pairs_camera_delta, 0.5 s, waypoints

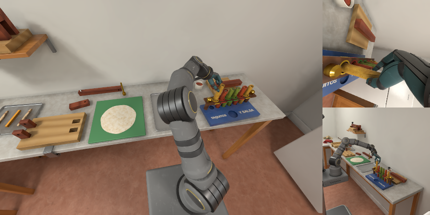R 309 -102 676, 56 79 26, 63 -61 49, 11, tips 12 23 104, 13 55 106, 5 37 56. Base. Head -10 50. Camera 630, 0 -64 -77

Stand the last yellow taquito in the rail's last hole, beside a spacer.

position x=+0 y=+26 z=+32 rotation rx=+0.1 ry=-0.1 rz=+0.0 grip=-11 thumb thumb_x=+1 thumb_y=+5 thumb_z=-1 index index_x=+0 index_y=-5 index_z=-1 | base forward=+0 left=+0 turn_left=+0.0 | head pan=+0.1 tilt=+0.0
